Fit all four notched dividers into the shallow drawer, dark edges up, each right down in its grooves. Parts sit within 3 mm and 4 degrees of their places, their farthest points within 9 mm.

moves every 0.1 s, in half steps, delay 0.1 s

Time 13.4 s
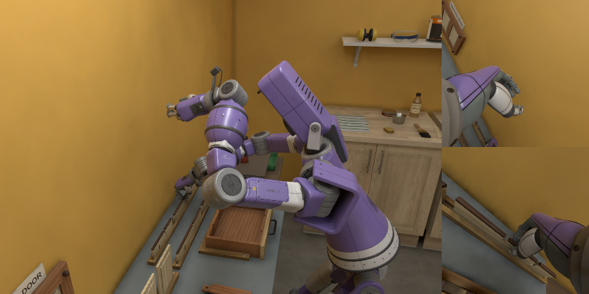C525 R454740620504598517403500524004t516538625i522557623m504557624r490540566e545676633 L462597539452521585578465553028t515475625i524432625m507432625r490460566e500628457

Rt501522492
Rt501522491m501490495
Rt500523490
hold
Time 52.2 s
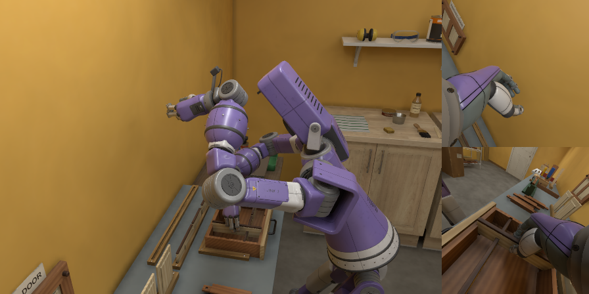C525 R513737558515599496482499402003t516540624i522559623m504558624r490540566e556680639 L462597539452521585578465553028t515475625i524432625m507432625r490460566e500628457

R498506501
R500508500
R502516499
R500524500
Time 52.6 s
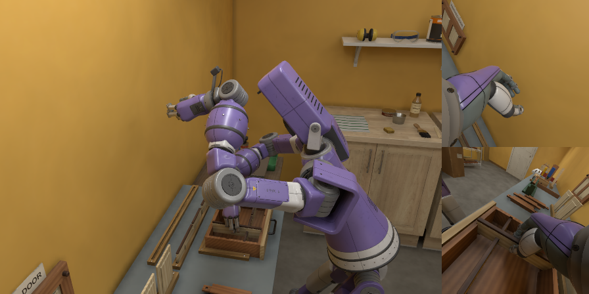C525 R513738558515599496482499402003t516540624i522559623m504558624r490540566e556681639 L462597539452520585578465553028t515475625i524432625m507432625r490460566e500628457

R500528500
R503526501
R500520500e501502497
R500516500e499500498
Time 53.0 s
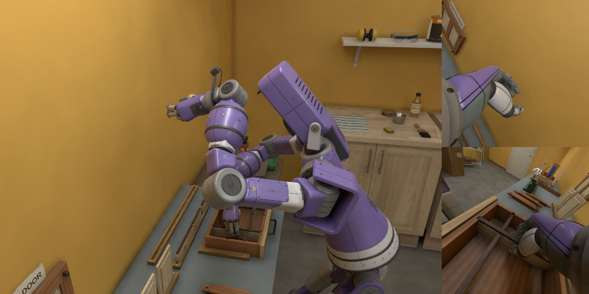C525 R513743558515599496482499402003t516540624i522559623m504558624r490540566e556683638 L462597539452521585578465553028t515475625i524432625m507432625r490460566e500628457

hold
hold
R500510500
hold
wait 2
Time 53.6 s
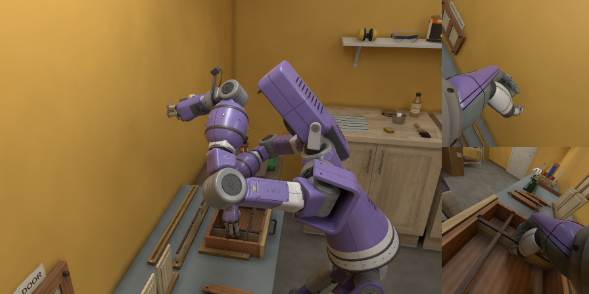C525 R513744558515599496482499402003t516540624i522559623m504558624r490540566e556682638 L463597539452521585578465553028t515475625i524432625m507432625r490460566e500628456

Re508514497
Re516534492
Re523548485
Re526552481
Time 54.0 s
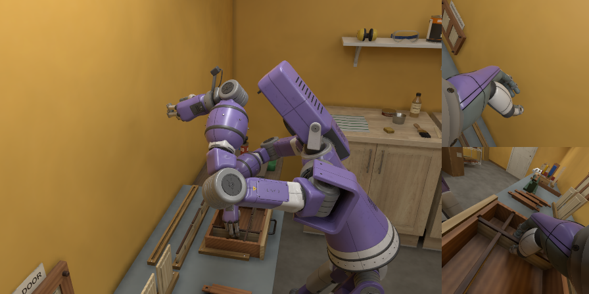C525 R513744558515599496482498402003t516540624i522559623m504558624r490540566e557685637 L462597539452521585578465553028t515475625i524432625m506432625r490460566e500628456

Re526552478
R500508500e526556474
Re527556468
Re525554465
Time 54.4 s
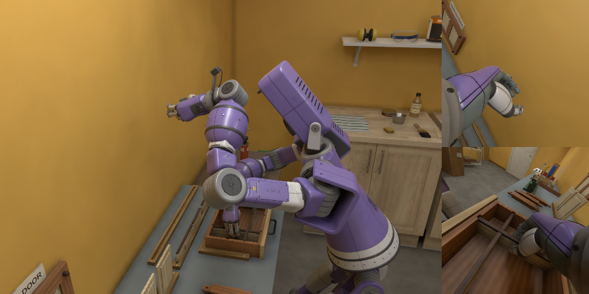C525 R513744558515599496482498402003t516540624i522559623m504558624r490540566e563696633 L462597539452521585578465553028t515475625i524432625m507432625r490460566e500628456

Re524554460
Re522552457 L498504501
R500506500 L499520503493504500500
R500504500 L499544506486510500500
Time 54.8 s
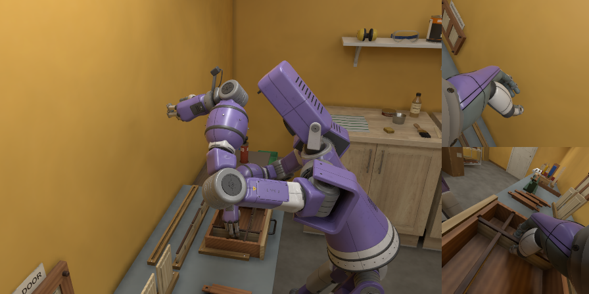C525 R513744558515599496482498402003t516540624i522559623m504558624r490540566e567707625 L463598539452521585578466552028t515475625i524432625m507432625r490460566e500628457

L498572511477516501500
R500502500e504506495 L497596514471520503500
L498608518466522503500
R500498500 L499608517463522502500
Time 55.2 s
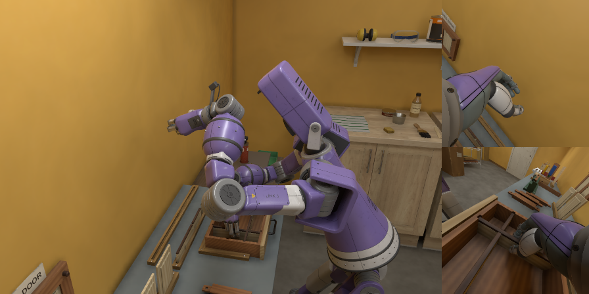C525 R513743558515599496482499402003t516540624i522559623m504558624r490540566e568708623 L463616542462537585585476548028t515475625i524432625m507432625r490460566e499634453

R500476500 L499608517463524502500
R500448500 L498610518465524501500
R499422503498502501500 L500608519465524501500
R495408508498508504500 L501610521463524502500
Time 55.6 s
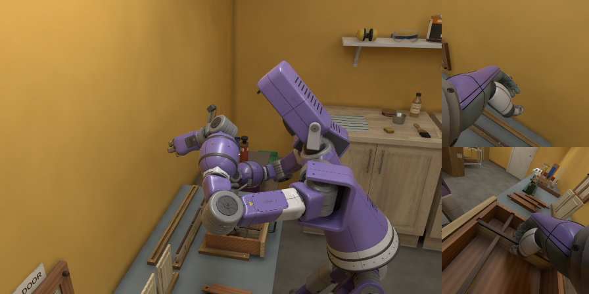C525 R513737558515599496482499402004t516540624i522559623m504558625r490540566e567707624 L463641546476559577592489537028t515475625i524432625m507432625r490460566e499643451

R490418535496528512500 L501612521463522502500
R482434564493550522500 L501610521465522501500
R483458590487566528500 L503610522465524501500
R480482616484574530500t501519491m500490496 L501612523465524501500
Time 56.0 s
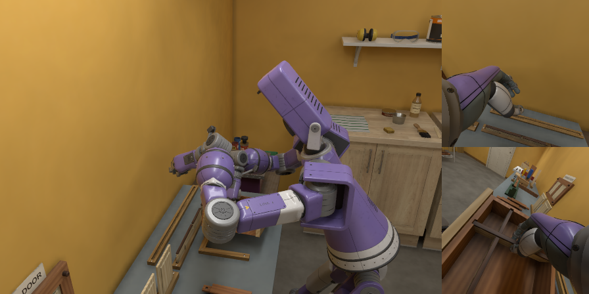C525 R510720565502599488458490410005t516544623i523563624m505566627r490540566e571702631 L463666549488578562598498521028t515475625i524432625m507432625r490460566e497650453

R484494637481572529500t500512495i498486496e661470533 L500610526465522501500e491520527
R497496509500500500500 L497492509502498499500e501498497 B500500500
R499512484510480489500
R493514497
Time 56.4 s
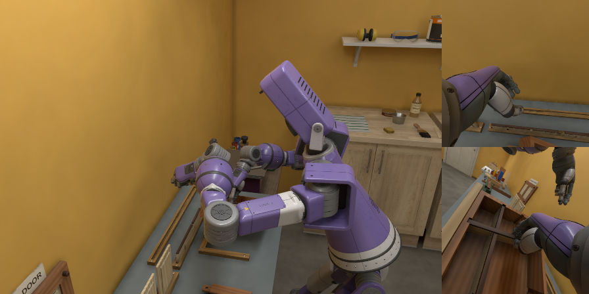C525 R510716570489597477444475421004t514553620i525571626m507573629r490540566e590700637 L464674550491583555599500515028t515475625i524432625m506432625r490460566e497654455

Rm498489496
L504498502
hold
R494506516
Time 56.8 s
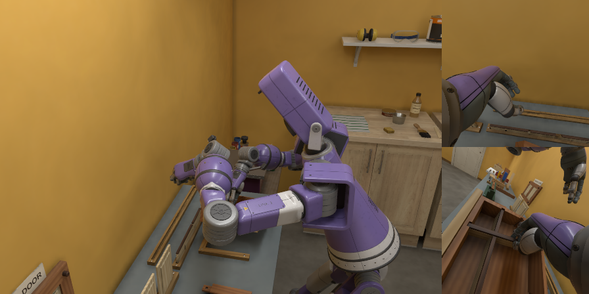C525 R510716570490597477444475421002t514553620i525571626m507568628r490540566e587700637 L464674550492583555599500516028t515475625i524432625m506432625r490460566e497653455

hold
R494506513
R495506510
R495504510
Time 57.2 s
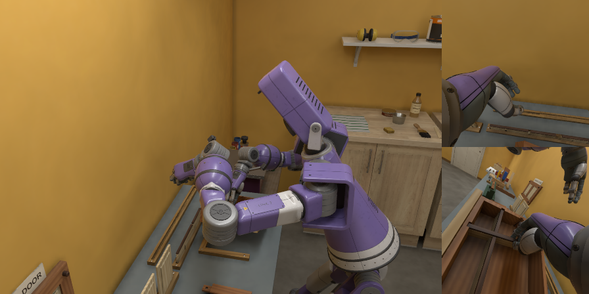C525 R510716569490597477443476421002t514553620i525570626m507568628r490540566e586700636 L464674550492583555599499516028t515475625i524432625m506432625r490460566e497653455

R497504509
R501510509506500498500
R503516505509498496500
R507520503512496497500
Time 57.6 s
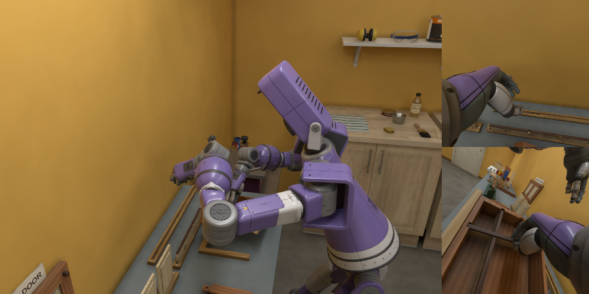C525 R511717568491598480444479420002t514552620i525570626m506567628r490540566e585701636 L463674550492583555599499516028t515475625i524432625m506432625r490460566e497653455

R508522502514494496500
R510524501514494496500
R507526500514494496500
R504526499517496496500
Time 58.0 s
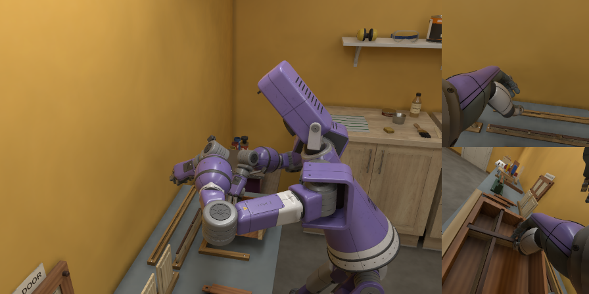C525 R512721567494599487448486416001t513552620i525570626m506567628r490540566e583701635 L463674550492583555599499516028t515475625i524432625m506432625r490460566e497653455

R502526499517498496500
R499526498515500497500
R497524499515502497500
R497522502512502497500
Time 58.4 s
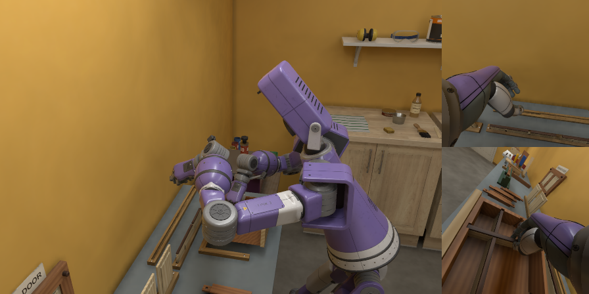C525 R513727565496600497450496414002t513552620i525570626m506567628r490540566e579703633 L463674550492583555599499516028t515475625i524432625m506432625r490460566e497653455

R497520502512502497500
R498518504511502498500
R498516504511502498500
R497514507509500499500
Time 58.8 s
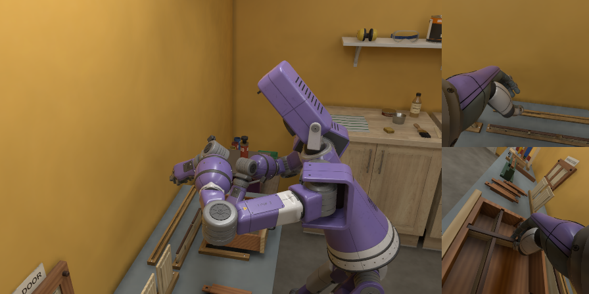C525 R513731563499600504449503414002t513552620i525570626m506567628r490540566e576705630 L463674550492583555599499516028t515475625i524432625m506432625r490460566e497653455

R497514507509500499500
R497512507508502497500
R497512507506502498500
R498510508504502499500
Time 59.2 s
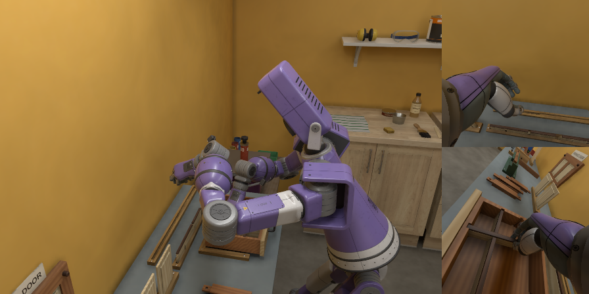C525 R512733562500600509450508414001t513552620i525569626m506567627r490540566e573706628 L464674550492583555599499516028t515475625i524432625m506432625r490460566e497653455

R499506510504502499500
hold
hold
R501504509
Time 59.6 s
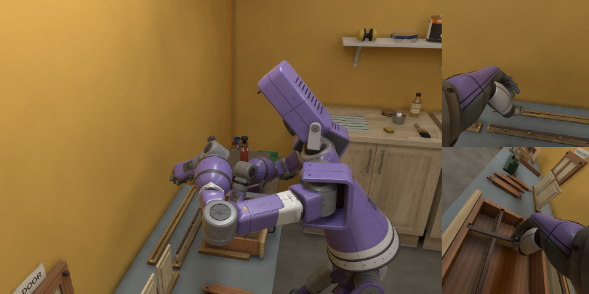C525 R512734562500599510450509414001t513552620i525570626m506567628r490540566e573707628 L463674550492583555599499516028t515475625i524432625m506432625r490460566e497653455

R501506509504502499500
R503506508
R502506506506502498500
R502508506
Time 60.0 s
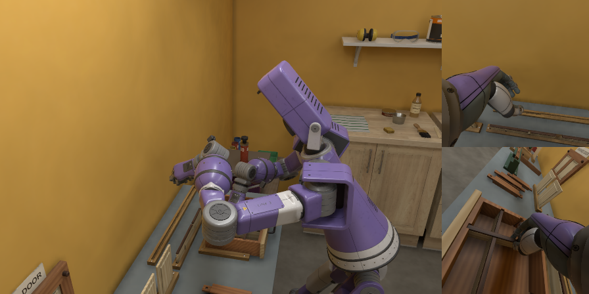C525 R512735562501599512449511415001t513552620i524570626m506567628r490540566e573707627 L463674550492583555599499516028t515475625i524432625m506432625r490460566e497653455

R501508509504500499500
R501506509504500499500
R501504509
R499504510504502499500
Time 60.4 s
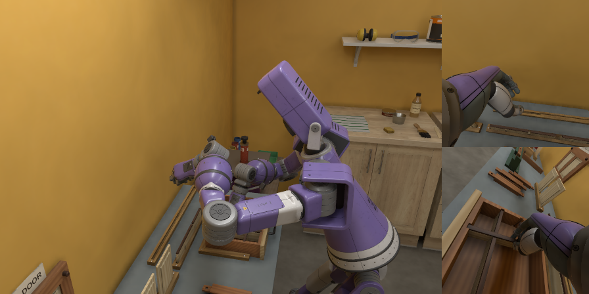C525 R512736562501599514450512415001t513552620i524570626m506567627r490540566e572707626 L463674550492583555599499516028t515475625i524432625m506432625r490460566e497653455

R499506510
hold
hold
R499512510502498499500t502504498i499491498m499495498
R498514508500496500500t500501500i500500501m500500501
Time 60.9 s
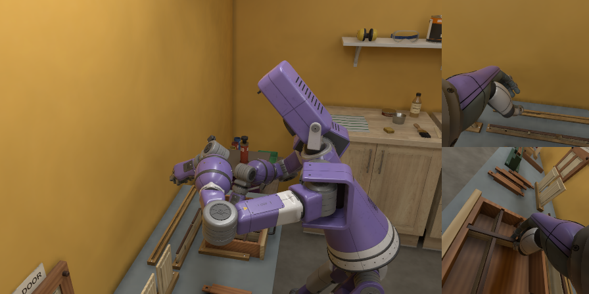C525 R512736562501599514450513415001t513552620i524569626m506567627r490540566e572707626 L463674551492583555599499516028t515475625i524432625m506432625r490460566e497653455

R497512507497492499500t500499500i500501500m500501500
R496508505496488498500t500498500i500501500m500502500
R496508501494486499500t500498500i500501499m500503500
R493508497493484500500t500497500i500502499m500504500
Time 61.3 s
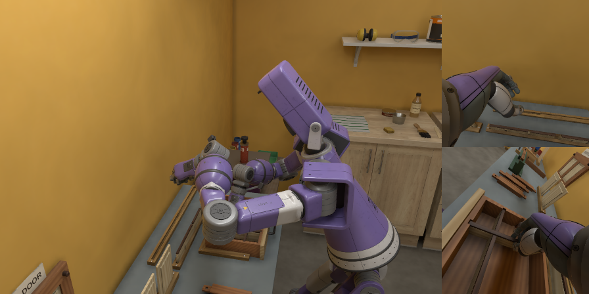C525 R512737562500599511456510411004t513550621i525572627m506567627r490540566e572707627 L464674551492583555599499516028t515475625i524432625m506432625r490460566e497653455

R492506495493482500500t501484502i499507499m500510500
R491506494492482498500t501480503i499504500m500511500
R490504492490482499500t501482503i499500500m500511500
R494504494493484500500t501489502i500496500m500500499
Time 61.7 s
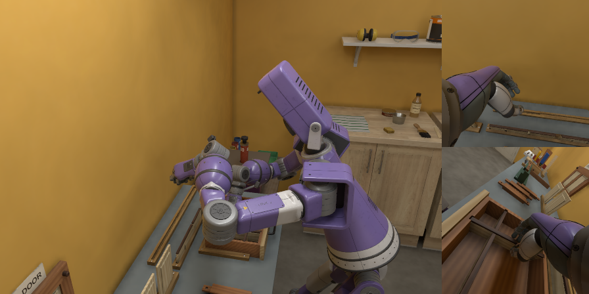C525 R510738560499600505468504405027t514534623i524577626m506575626r490540566e571706627 L464674551492583555599499516028t515475625i524432625m506432625r490460566e497653455

R498502497494488499500i500495500m500495500
R499502498i500495500m500493500
Ri500495500
hold
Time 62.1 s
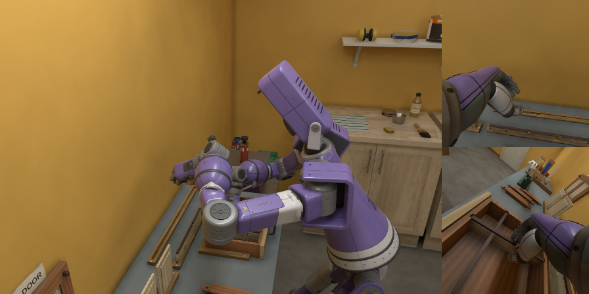C525 R510738560500600501475501403029t514526624i524571626m506570626r490540566e570706626 L464674551492583555599499516028t515475625i524432625m506432625r490460566e497653455

hold
hold
R507490496t501505500i500494500m500495500
R512478492498498501500
R513472491t500505500i500494500m500494500
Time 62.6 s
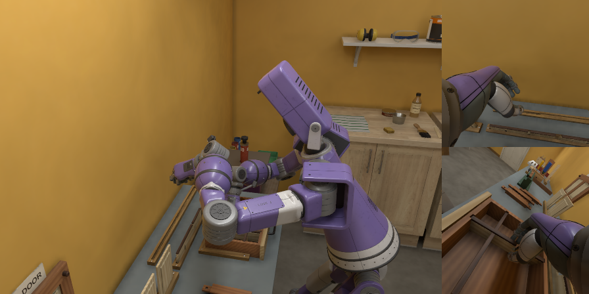C525 R510738559500600501475501403025t515527624i524567626m506568626r490540566e570706626 L463674551492583555599499516028t515475625i524432625m506432625r490460566e497653455

R514474493497498499500t500504500i500494500m500494500
R509482496t500504500i500494500m500494500
R505488497t500505500i500493500m500494500
R503498498t500505500i500493500m500494500
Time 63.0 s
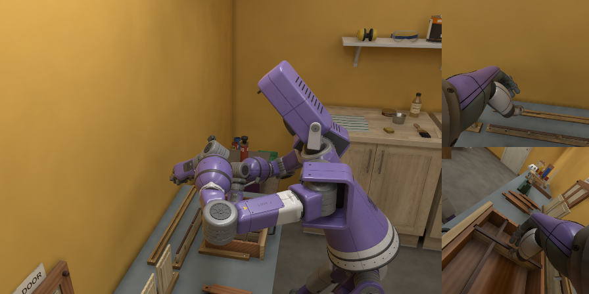C525 R513732558499600500476500403011t515533625i524558626m506560626r490540566e569705627 L464674551492583555599499516028t515475625i524432625m506432625r490460566e497653455

R502504499t500505500i500494500m500494500
R500510500t500505500m500494500
R500512500t500505500
R500512500t500504499i499497499m500498499
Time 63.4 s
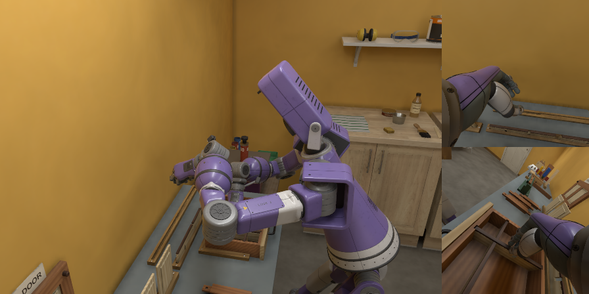C525 R513733557500600500476500403000t515539625i524552626m506552626r490540566e570705627 L464674551492583555599499516028t515475625i524432625m506432625r490460566e497653455

R500510500t501508497i499495498m500496498r500500499
R500512500t501509497i498495498m500496498r500500497
R501512502t500504499i499498499m500498500
R499512503r500500497
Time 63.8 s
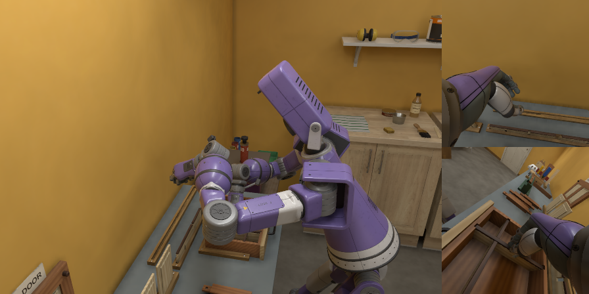C525 R513734557499600500476499403000t515542624i524550625m507549625r490540564e570706627 L464674551492583555599499516028t515475625i524432625m506432625r490460566e497653455

R499512503t501507497i499497498m499498499
Rt502517493i498492497m499494497r500501498
Rt503525488i497488494m499490494r500501498
Rt503523490i496486495m499490496r500500497
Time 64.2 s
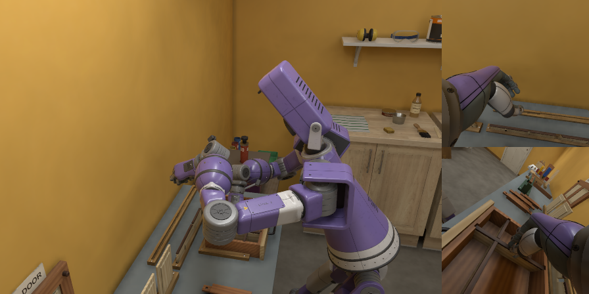C525 R513735557499600499476499403000t515542624i523550625m506549624r490540561e571706627 L464674551492583555599500516028t515475625i524432625m506432625r490460566e497653455

Rt502517493i496489495m500494497r500500497
Rt501512495i496490496m501499500r499501498 L500502500
R500506500t501505497i499496498m502505501r500500501 L499520503494504502500
R498498501501500502500t500491500i501508500m501514502r500499505 L499546510485510503500
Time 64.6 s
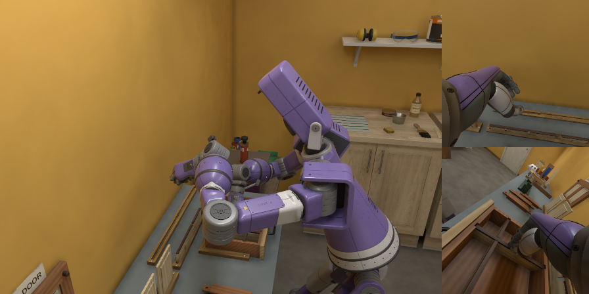C525 R513735557499600500476499403000t515545623i523550626m505544622r490541558e571706627 L464674551492583555599500516028t515475625i524432625m506432625r490460566e497653455

R498474501499500503500t500482501i501512500m501522503r500499506 L499572517477516501500
R500448507497504502500t499482502i501517501r500500506 L500592519471518503500
R501434535487516502500i500512500m501511501 L501600521468520502500
R504434564476530499500 L503604522468522502500
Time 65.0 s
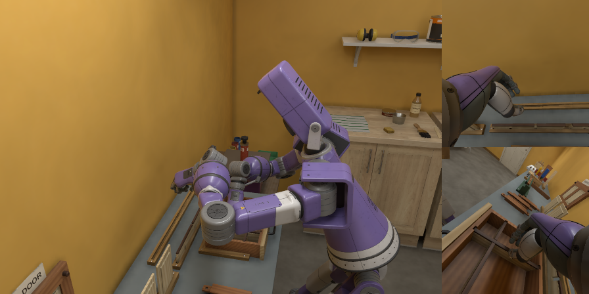C525 R513729558498600499475498403018t515530624i524562626m506564625r490540564e570705628 L464689553496591541600502505028t515475625i524432625m506432625r490460566e495657459

R505446592464544500500m500502500e606466552 L504604524466522503500
R507460613458552501500t500499500e637458549 L503606522466522503500
R508468622455556501500e646450536 L501598521469520504500
R508468622453558502500e635462512 L502590518472518501500
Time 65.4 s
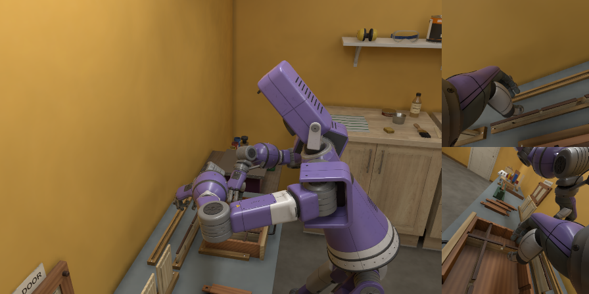C525 R513717575494597476448476418028t515526624i524568625m506568625r490540566e590697639 L464712557500598517599502487028t515475625i524432625m506432625r490460566e494663469

R507468620453560502500e618490483 L503566512479512501500
R508470622453560502500 L503544508487508502500
R509472616458556501500 L501518504494504502500
R510474613458556501500 L501510502
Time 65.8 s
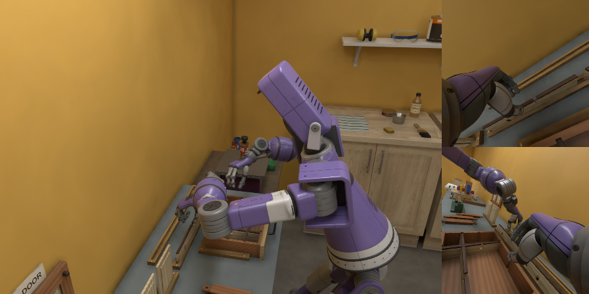C525 R514709600477583450421454460028t515525624i524568625m506568625r490540566e615694637 L465727559500600501597501477028t515475625i524432625m506432625r490460566e494667478

R511476608460554500500
R511480593462548501500
R507486565474532500500
R502492537486518500500
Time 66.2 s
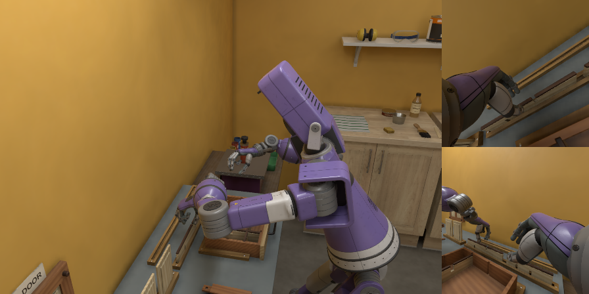C525 R515703622455566440414449507028t515525624i524568625m506568625r490540566e625699628 L465729560500600500597500477028t515475625i524432625m506432625r490460566e494668479

R501496521493510500500
R500498512496508501500
R500498507
hold
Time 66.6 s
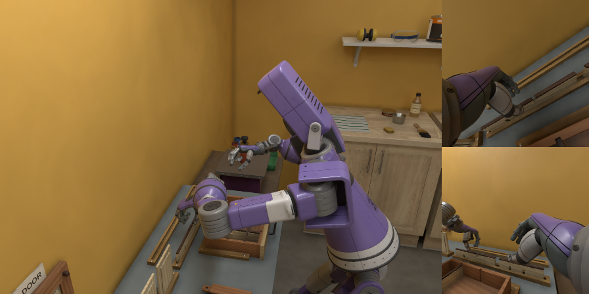C525 R515701628449562440416450520028t515525624i524568625m506568625r490540566e626700627 L465729560500600500597500477028t515475625i524432625m506432625r490460566e494668479

hold
hold
L500516500
L500532500
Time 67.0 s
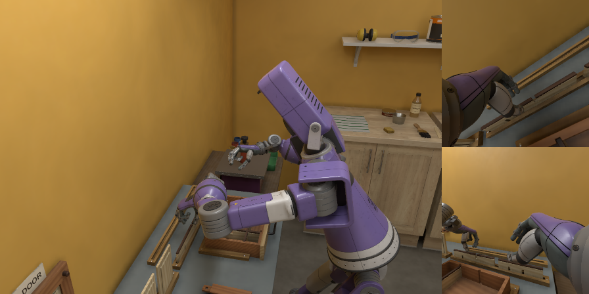C525 R515701628449561440416450520028t515525624i524568625m506568625r490540566e626700627 L465729560500600500597501477028t515475625i524432625m506432625r490460566e494668479

L500542500
L500544500
L500538500
L500528500
